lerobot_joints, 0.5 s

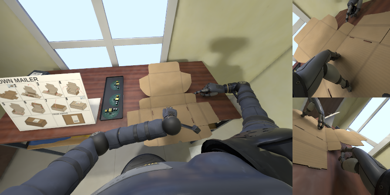R joints 12 52 10 45 110 -95 -103, 431 -523 824, 23 41 -88, 44 77 47, 0, tips 33 78 95, 29 110 121, 5 40 64, -10 37 58, -22 37 54. L joints 37 -10 -87 98 4 -90 63, 314 -223 836, 1 -2 -100, -85 52 -2, 96, tips 15 13 123, 21 -106 124, 4 -106 125, -13 -107 122, -28 -104 102. Torso joints 706. Base. Head -16 54. Camera 118 -17 1408, 57 -16 -81, -28 -96 0
{"right_j1.pos": 12.5, "right_j2.pos": 51.9, "right_j3.pos": 10.2, "right_j4.pos": 45.3, "right_j5.pos": 110.2, "right_j6.pos": -95.0, "right_j7.pos": -103.4, "right_grip.pos": 0, "right_thumb_x.pos": 32.9, "right_thumb_y.pos": 78.0, "right_thumb_z.pos": 94.6, "right_index_x.pos": 28.9, "right_index_y.pos": 109.7, "right_index_z.pos": 121.5, "right_middle_x.pos": 5.5, "right_middle_y.pos": 39.9, "right_middle_z.pos": 64.2, "right_ring_x.pos": -10.0, "right_ring_y.pos": 37.5, "right_ring_z.pos": 58.5, "right_little_x.pos": -22.1, "right_little_y.pos": 37.3, "right_little_z.pos": 54.4, "left_j1.pos": 37.3, "left_j2.pos": -10.4, "left_j3.pos": -86.6, "left_j4.pos": 98.4, "left_j5.pos": 3.9, "left_j6.pos": -89.8, "left_j7.pos": 62.7, "left_grip.pos": 100, "left_thumb_x.pos": 15.2, "left_thumb_y.pos": 12.6, "left_thumb_z.pos": 122.7, "left_index_x.pos": 21.0, "left_index_y.pos": -105.8, "left_index_z.pos": 124.2, "left_middle_x.pos": 3.8, "left_middle_y.pos": -106.3, "left_middle_z.pos": 125.1, "left_ring_x.pos": -12.5, "left_ring_y.pos": -106.9, "left_ring_z.pos": 121.6, "left_little_x.pos": -28.1, "left_little_y.pos": -104.4, "left_little_z.pos": 102.2, "t1.pos": 705.7, "forward.pos": 0.0, "left.pos": 0.0, "turn_left.pos": 0.0, "pan.pos": -16.1, "tilt.pos": 54.1}

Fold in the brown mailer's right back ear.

{"right_j1.pos": 7.3, "right_j2.pos": 54.0, "right_j3.pos": 11.5, "right_j4.pos": 45.6, "right_j5.pos": 112.7, "right_j6.pos": -92.9, "right_j7.pos": -104.6, "right_grip.pos": 0, "right_thumb_x.pos": 32.9, "right_thumb_y.pos": 77.9, "right_thumb_z.pos": 94.4, "right_index_x.pos": 29.0, "right_index_y.pos": 109.7, "right_index_z.pos": 121.4, "right_middle_x.pos": 5.5, "right_middle_y.pos": 40.0, "right_middle_z.pos": 64.3, "right_ring_x.pos": -10.0, "right_ring_y.pos": 37.4, "right_ring_z.pos": 58.8, "right_little_x.pos": -21.5, "right_little_y.pos": 37.5, "right_little_z.pos": 54.5, "left_j1.pos": 37.0, "left_j2.pos": -10.8, "left_j3.pos": -85.8, "left_j4.pos": 95.5, "left_j5.pos": 7.7, "left_j6.pos": -88.6, "left_j7.pos": 60.9, "left_grip.pos": 100, "left_thumb_x.pos": 15.2, "left_thumb_y.pos": 12.6, "left_thumb_z.pos": 123.5, "left_index_x.pos": 21.1, "left_index_y.pos": -105.6, "left_index_z.pos": 124.2, "left_middle_x.pos": 9.9, "left_middle_y.pos": -101.5, "left_middle_z.pos": 128.0, "left_ring_x.pos": -12.6, "left_ring_y.pos": -106.9, "left_ring_z.pos": 121.5, "left_little_x.pos": -28.2, "left_little_y.pos": -104.4, "left_little_z.pos": 102.2, "t1.pos": 705.2, "forward.pos": -0.1, "left.pos": 0.0, "turn_left.pos": 0.0, "pan.pos": -16.0, "tilt.pos": 54.1}
